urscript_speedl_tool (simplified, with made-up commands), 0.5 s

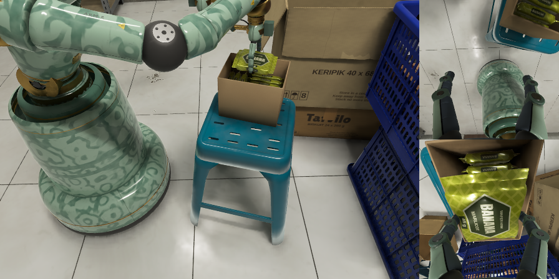R 96 396 615, 5 100 -2, 34 0 94, 71, tips 0 -42 97, 0 40 97. L -32 374 733, 0 100 0, -10 0 -99, 83, tips 0 50 96, 0 -49 97. Camera 973, -4 75 66, 100 5 0

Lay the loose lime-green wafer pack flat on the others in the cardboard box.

right: speedl(in_tool([0.005, 0.000, 0.096, 0.00, 0.00, 0.00]), a=5)
right: rq_move(83)
right: set_thumb([0.000, 0.000, 0.000])
right: set_index([0.000, 0.000, 0.000])
left: speedl(in_tool([0.000, 0.000, 0.000, 0.00, 0.00, 0.00]), a=5)
left: rq_move(0)
left: set_thumb([0.000, 0.000, 0.000])
left: set_index([0.000, 0.000, 0.000])
